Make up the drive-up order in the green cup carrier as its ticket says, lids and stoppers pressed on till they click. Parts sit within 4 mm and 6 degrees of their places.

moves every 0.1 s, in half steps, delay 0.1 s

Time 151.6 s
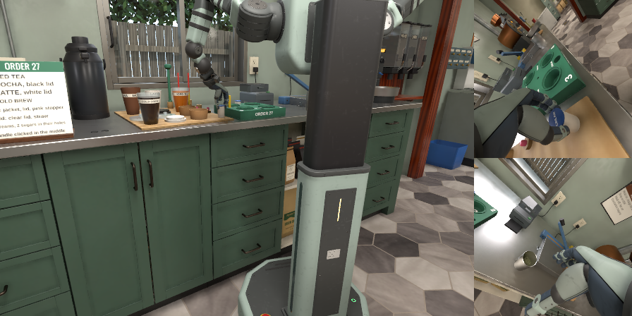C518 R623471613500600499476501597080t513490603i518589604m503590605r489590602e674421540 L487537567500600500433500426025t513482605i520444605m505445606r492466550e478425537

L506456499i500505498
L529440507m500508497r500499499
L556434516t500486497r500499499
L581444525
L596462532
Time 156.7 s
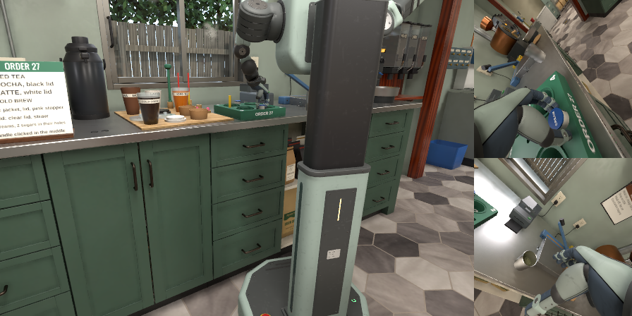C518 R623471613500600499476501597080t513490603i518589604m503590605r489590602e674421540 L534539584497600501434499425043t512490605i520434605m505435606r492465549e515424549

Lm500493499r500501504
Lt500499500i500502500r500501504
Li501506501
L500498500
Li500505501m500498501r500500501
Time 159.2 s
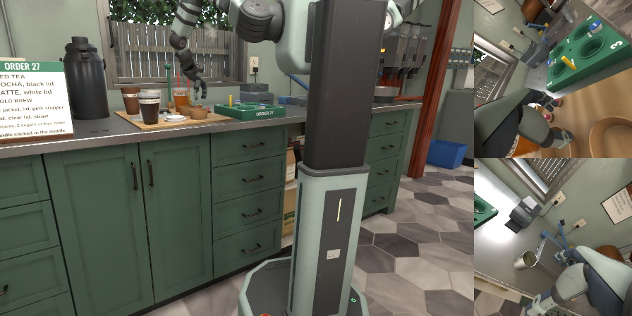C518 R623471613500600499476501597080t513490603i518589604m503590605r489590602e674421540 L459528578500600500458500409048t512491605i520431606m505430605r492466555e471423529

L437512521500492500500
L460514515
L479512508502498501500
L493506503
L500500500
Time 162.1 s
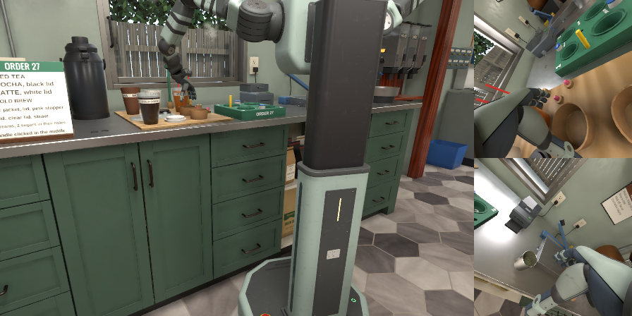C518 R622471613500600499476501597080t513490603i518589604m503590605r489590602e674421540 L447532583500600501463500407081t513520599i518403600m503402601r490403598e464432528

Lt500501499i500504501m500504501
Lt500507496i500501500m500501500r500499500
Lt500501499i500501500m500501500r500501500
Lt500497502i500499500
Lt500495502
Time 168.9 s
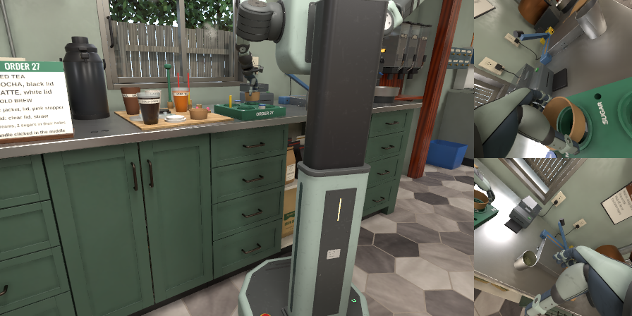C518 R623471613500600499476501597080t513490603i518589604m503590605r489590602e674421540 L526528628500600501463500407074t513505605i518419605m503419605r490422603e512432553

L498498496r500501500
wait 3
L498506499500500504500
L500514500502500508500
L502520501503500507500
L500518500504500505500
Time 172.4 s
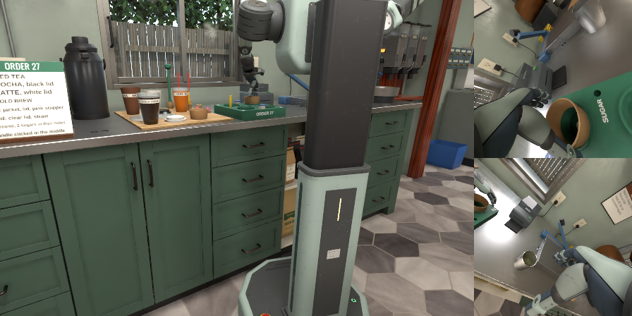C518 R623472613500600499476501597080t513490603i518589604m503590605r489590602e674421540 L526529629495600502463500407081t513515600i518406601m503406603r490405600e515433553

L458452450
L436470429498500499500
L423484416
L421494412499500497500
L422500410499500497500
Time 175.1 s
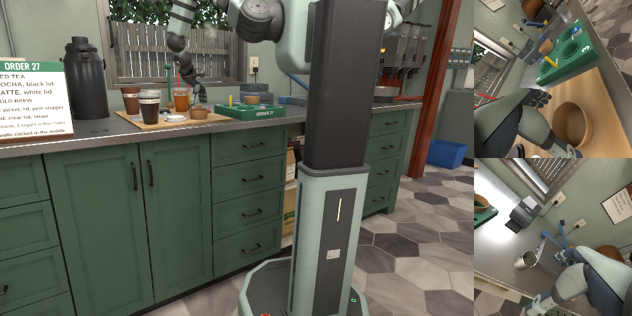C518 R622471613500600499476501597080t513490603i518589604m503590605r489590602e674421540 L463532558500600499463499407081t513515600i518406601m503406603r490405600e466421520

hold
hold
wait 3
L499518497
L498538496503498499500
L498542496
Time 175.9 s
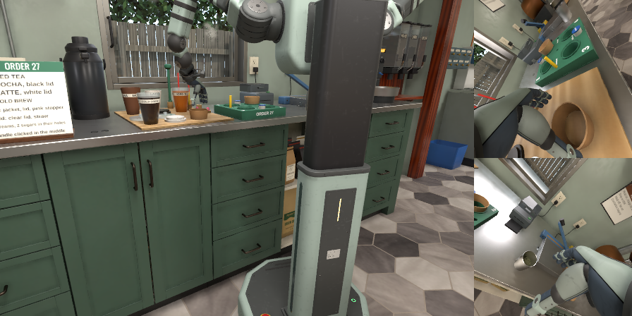C518 R623471613500600499476501597080t513490603i518589604m503590605r489590602e674421540 L463533558500600499463499407081t513515600i518406601m503406603r490405600e465422521

L498532499
L500518500
hold
hold
hold
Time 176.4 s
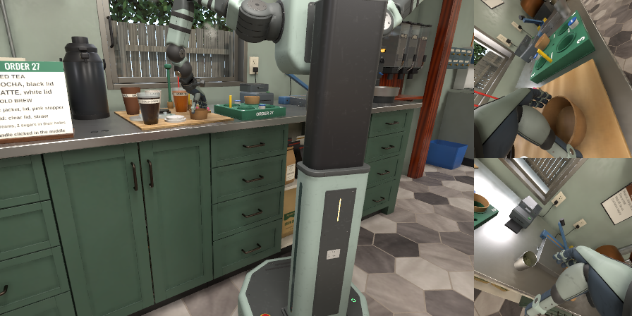C518 R622471613500600499476501597080t513490603i518589604m503590605r489590602e674421540 L463541558500600501464501407081t513515600i518406601m503406603r490405600e462428522

L502498497499502502500t500499501m500502501r500502501
Lt500496503i500504503m500505503r500506502
Lt500492504i500507504m500508503r500509502
Lt500490503i500510503m500511501r500511502
Lt500488502i500512502m500511500r500510501
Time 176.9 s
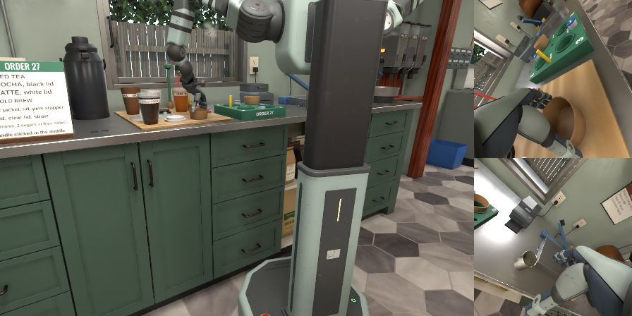C518 R622471613500600499476501597080t513490603i518589604m503590605r489590602e674421540 L463540558499600500463500407081t513513602i518408603m503410605r490410601e462428522

Lt500498501i500503501m500511500r500506500
Lt500497501i500498500m500499500r500501500
Lt500493502i500499500m500499500
Li499502500m500498500
Lt500490502i499507502m500505500r500502500
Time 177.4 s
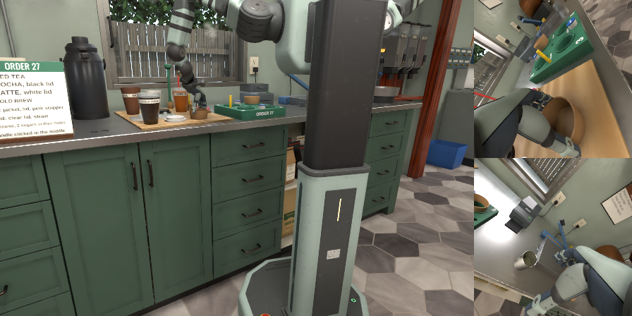C518 R622471613500600499476501597080t513490603i518589604m503590605r489590602e674421540 L463540558499600500463500407081t513508604i518413605m503416605r490419602e462428522

Lt500492502r500504500
Lm500506501
L501496498r500501500
L502480497t499492502i500505501
L507464497
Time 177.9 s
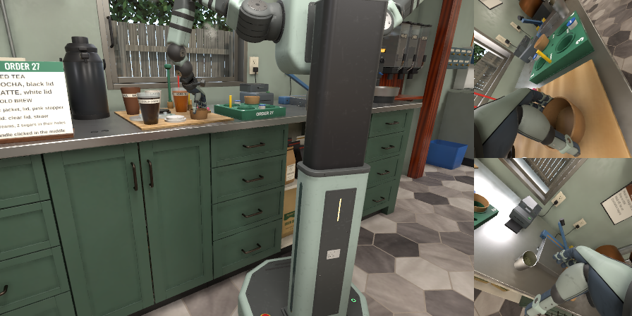C518 R622471613500600499476501597080t513490603i518589604m503590605r489590602e674421540 L463540558499600500463500407078t513507604i517415606m503418606r490420602e462428522

L534454495500502500500
L563454495
L588458499500504500500
L602466508
L606474520499504497500
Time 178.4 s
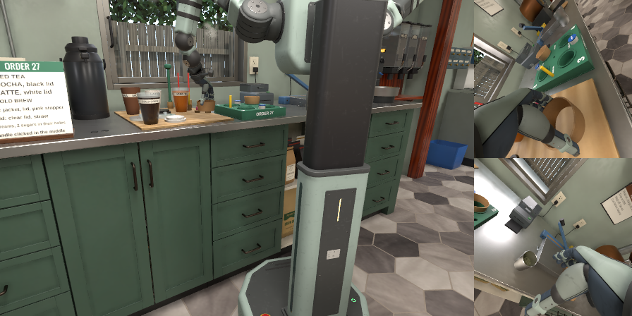C518 R622471613500600499476501597080t513490603i518589604m503590605r489590602e674421540 L474530558499600500462500408076t512506605i518416606m503418606r490420602e470417522

L604480530499506497500
L600484544
L595488556500504500500
L586492566500504500500e590498548
L575496572501504498500
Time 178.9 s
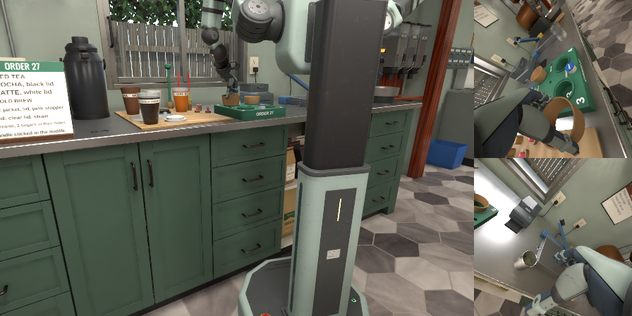C518 R622471613500600499476501597080t513490603i518589604m503590605r489590602e674421540 L501525567500600499458499409075t512505605i518416606m503418606r490420602e489411531

L560502566501504498500
L543506558
L526510540
L514512523503502499500
L504508509
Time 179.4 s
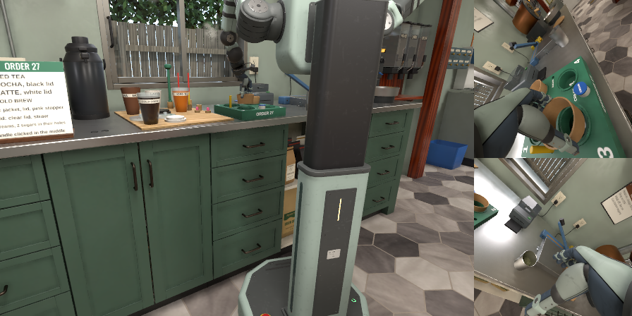C518 R623472613500600499476501597080t513490603i518589604m503590605r489590602e674421540 L515526583500600499456499410075t512505605i518417606m503418606r490420602e504413540

hold
L498500499500500500500
hold
hold
hold
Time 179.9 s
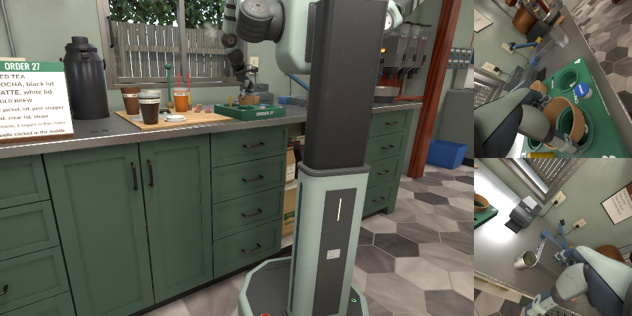C518 R623471613500600499476501597080t513490603i518589604m503590605r489590602e674421540 L516528585501600500455500411075t512505605i518417606m503418606r490420602e504415541

L498498496
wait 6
L495500497
hold
hold
hold
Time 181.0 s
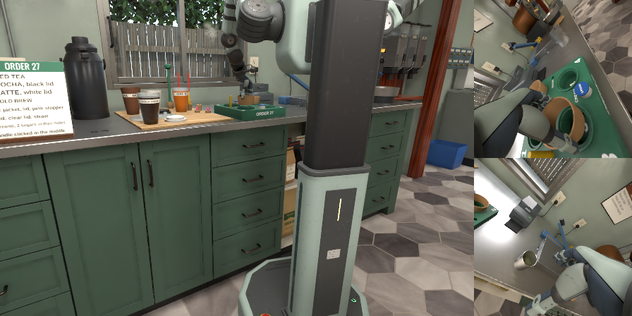C518 R623471613500600499476501597080t513490603i518589604m503590605r489590602e674421540 L516528585501600500455500411074t512505605i518417606m503418606r490420602e504415541

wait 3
L500512496501500503500
L500522496502500504500
L500524496502500504500t500495501r500501500
L499520497
L499512497
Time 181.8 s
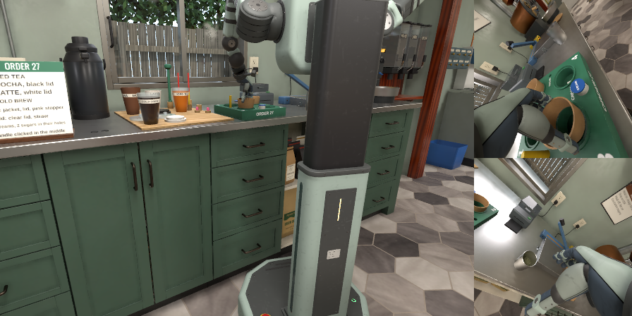C518 R623471613500600499476501597080t513490603i518589604m503590605r489590602e674421540 L516532585498600501455500411074t512504605i518417606m503418606r490420602e504417543

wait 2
Lt500496501m500502500
Lt500499500i500501500m500501500
Lt500501500i500499500m500499500r500499500
hold
Lt500501500i500499500m500499500r500498500
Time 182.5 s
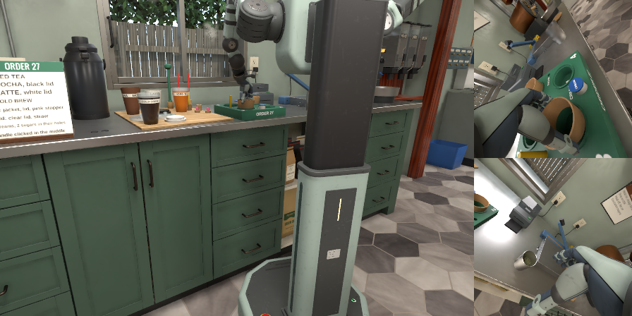C518 R623471613500600499476501597080t513490603i518589604m503590605r489590602e674421540 L516533585498600501455500411076t512505605i518416606m503418606r490421602e504419544

Li500499500m500498500r500498500
Lt500502499i500497499m500497500r500496500
Lt500507497i500493497m500491498r500492500
Lt501510495i500491495m500490497r500487497
Lt500508496i500490494
Lt500504498i500493496
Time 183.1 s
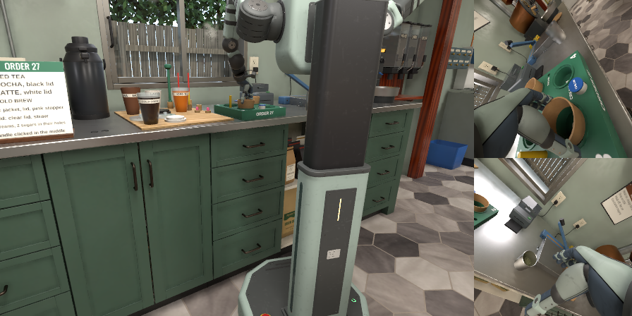C518 R623471613500600499476501597080t513490603i518589604m503590605r489590602e674421540 L516533584498600501455500411081t512512602i518411604m503410604r489411602e504419544

Li500498498m500498499
hold
Li500501501
hold
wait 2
L499478497t500502499i500499499m500498499r500498499
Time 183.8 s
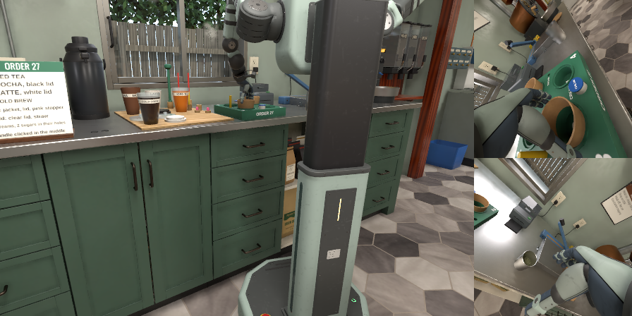C518 R623471613500600499476501597080t513490603i518589604m503590605r489590602e674421540 L516533585498600501455500411081t512516600i518405601m503405603r489405599e504419544

L498458496t498505498i500495497m500495497r500495497
L492446497r500495497
L480446502500498500500
L455448512500492500500i500499499
L427456522500488500500
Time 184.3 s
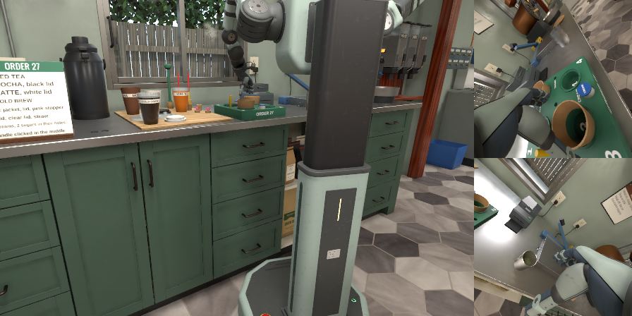C518 R623471613500600499476501597080t513490603i518589604m503590605r489590602e674421540 L514523585498600501455500410081t511520598i518401599m503401600r489400596e505411538

L406464528501486498500
L399470528501486498500t502500500
L397476527500484500500
L399480528500484500500
L399482528500484500500
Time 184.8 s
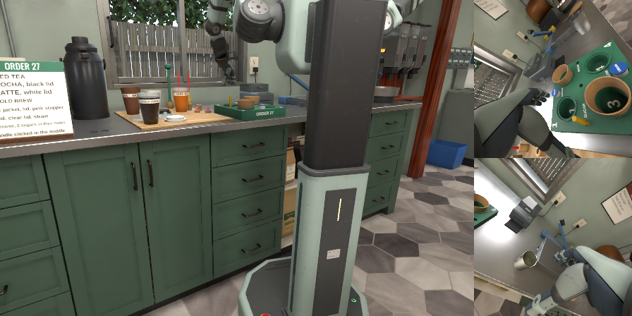C518 R622471613500600499476501597080t513490603i518589604m503590605r489590602e674421540 L492514592499600501467500406081t512521598i518401598m503400600r489400596e495409532

L398484530500484500500
L398486530500484500500t500500499
L396488529500484500500
L396490529501484498500
L397492527501484498500
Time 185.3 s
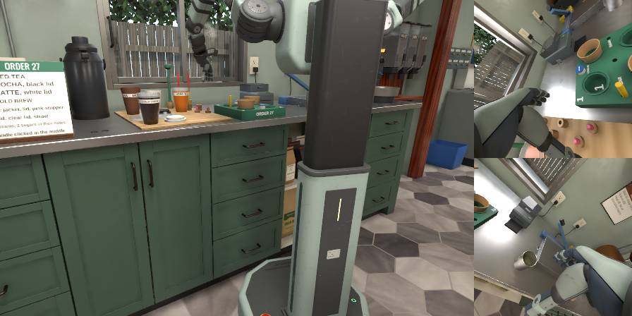C518 R623471613500600499476501597080t513490603i518589604m503590605r489590602e674421540 L465511601499600500481500402081t512520598i518401598m503400600r489400596e483415532

L400496527500486500500
L407498527500486500500
L420500522500488500500
L435502520502490501500
L455508514502492501500
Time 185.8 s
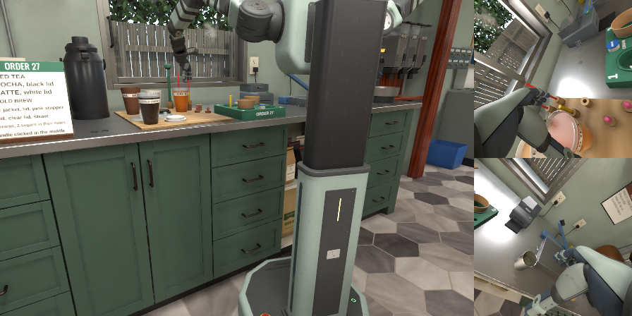C518 R622471613500600499476501597080t513490603i518589604m503590605r489590602e674421540 L441510608500600500493500400081t512520597i518401598m503400600r489400596e471428533

L474510507
L490506501
L498500499
hold
L502498497
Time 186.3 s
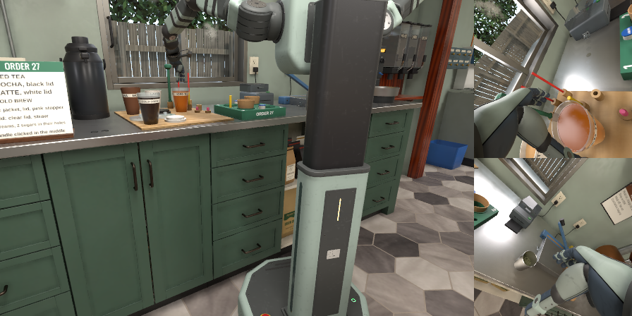C518 R622471613500600499476501597080t513490603i518589604m503590605r489590602e674421540 L434512611500600500497500400081t512520597i518401598m503400600r489400596e468434534

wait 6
L504498498
L505498496
hold
hold
hold
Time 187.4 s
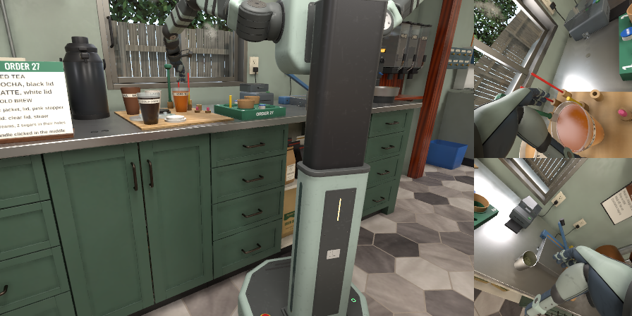C518 R622471613500600499476501597080t513490603i518589604m503590605r489590602e674421540 L434512611500600500497500400081t512520597i518401598m503400600r489400596e468434533

hold
L501498498
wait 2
L501512498500498500500
L501528498
L501538498
L501536498
L502530497
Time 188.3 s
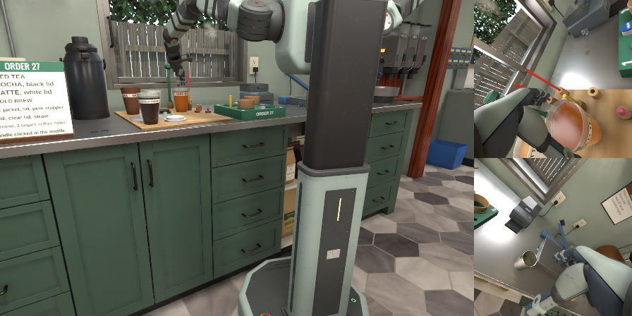C518 R622471613500600499476501597080t513490603i518589604m503590605r489590602e674421540 L434518611500600500498500400081t512520597i518401598m503400600r489400596e468437535

L502520497
L502508497
hold
hold
L499500497t500497502i500503502m500504502r500503502
Lt500494504i500507504m500507504r500507504
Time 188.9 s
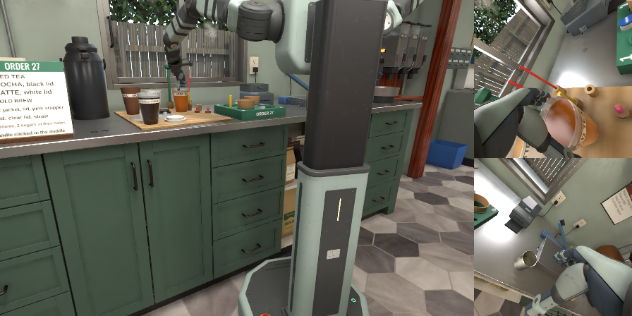C518 R622471613500600499476501597080t513490603i518589604m503590605r489590602e674421540 L434521611500600500498500400081t512520597i518401598m503400600r489400596e467440536

Lt500491506i500510506m500510506r500510506
Lt500491505i500511505m500511504r500511504
L502498497t500492503i500512503m500512502r500511502
Lt501498500i500505501m500512500r500511501
Lt501490503i500501500m500499500r500503500
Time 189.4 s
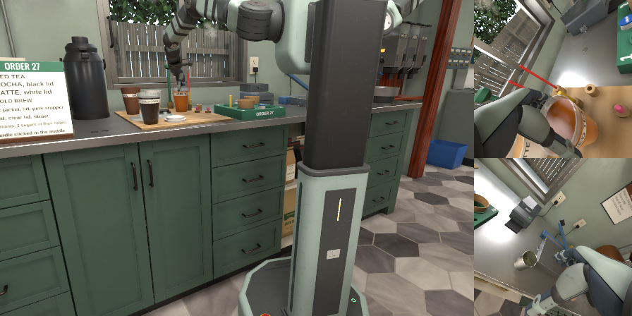C518 R622471613500600499476501597080t513490603i518589604m503590605r489590602e674421540 L434521611500600500498500400081t512514602i518412604m503413605r489413602e467440535

Lt501477505i500505502m500501501
Lt500465504i500513503m501505501
Lt501465503i499518504m501509501r500501501
Lt501466502i499521504m501514500r500508501
Lt501468502i499523505
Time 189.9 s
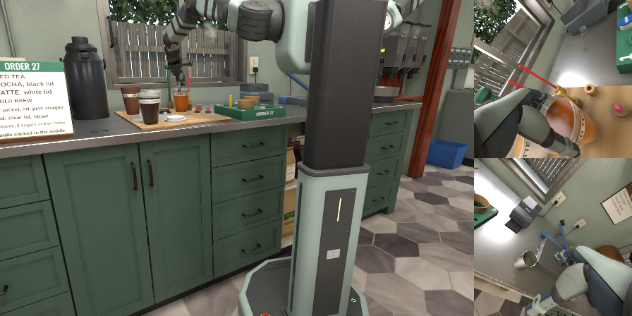C518 R622471613500600499476501597080t513490603i518589604m503590605r489590602e674421540 L434521610500600500498500400081t512507604i518410604m503412605r489415602e467440535

Li499524505r501507501
Lr501507501
L502498497
L500484496
L502464497
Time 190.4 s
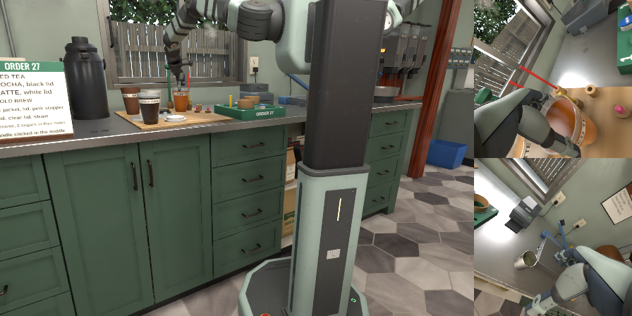C518 R623471613500600499476501597080t513490603i518589604m503590605r489590602e674421540 L434521611500600500498500400081t513509604i519411604m503414605r489417602e467440535

L513438499
L529420499
L550420499
L566436497
L578454500t499465503i497522504m501512500r502505500
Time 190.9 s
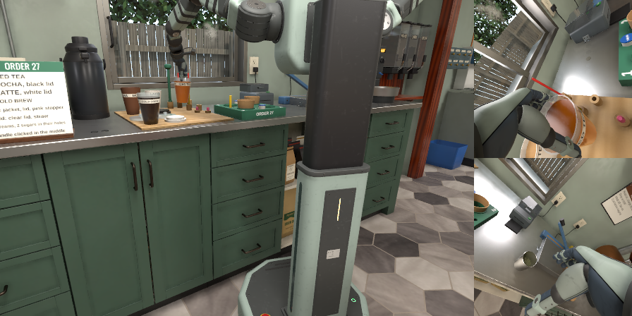C518 R622471613501600499476501597080t513490603i518589604m503590605r489590602e674421540 L439508611500600500498500400081t513510603i519411604m503414605r489417602e472428533

L583468500
L586478502
L587484501
L590490500
L591496498
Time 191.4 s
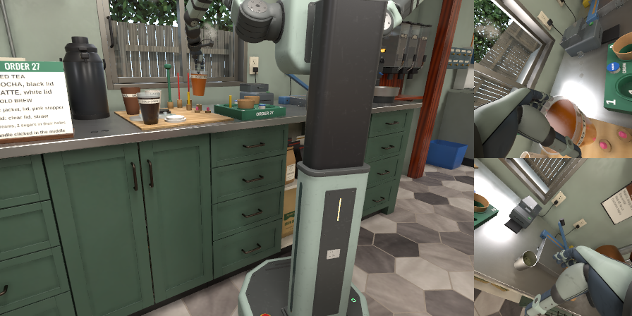C518 R622471613500600499476501597080t513490603i518589604m503590605r489590602e674421540 L460500612500600500498500400081t513510603i518411604m503414605r489417602e485415533

L588502499
L588504499t498465503r501506501
L587510501
L585514500
L577516499
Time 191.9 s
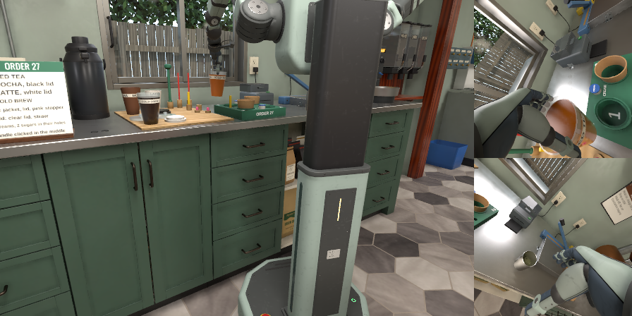C518 R623471613500600499476501597080t513490603i518589604m503590605r489590602e674421540 L484502612500600500498500400081t512510603i518411604m503414605r489417602e499409534

L565518499
L546520498
L528518497
L509508496
hold
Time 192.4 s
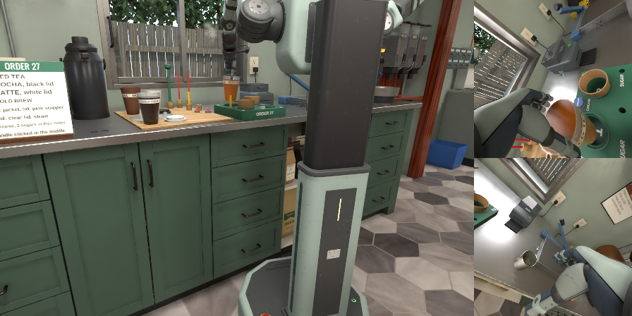C518 R623472613500600499476501597080t513490603i518589604m503590605r489590602e674421540 L499507612499600500498500400081t512510603i518411604m503414605r489417602e507410537

hold
L499496497
hold
Lt500466503i497522504
hold
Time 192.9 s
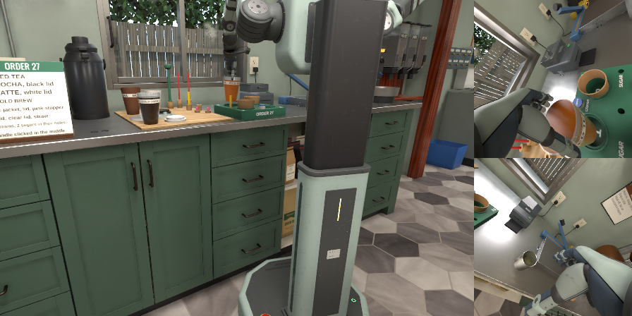C518 R623471613500600499476501597080t513490603i518589604m503590605r489590602e674421540 L499508613500600500498500400081t512510603i518411604m503414605r489417602e508410537

L497498498
hold
hold
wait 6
L498496496t499467503m502512500r502506501
hold
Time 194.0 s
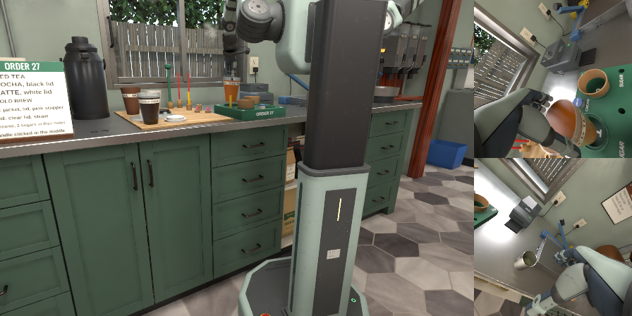C518 R623472613500600499476501597080t513490603i518589604m503590605r489590602e674421540 L499508613500600500498500400081t512510603i518411604m503414605r489417602e508410538

hold
hold
L499508494502500494500r502504500
L498522492504500490500
L498540492
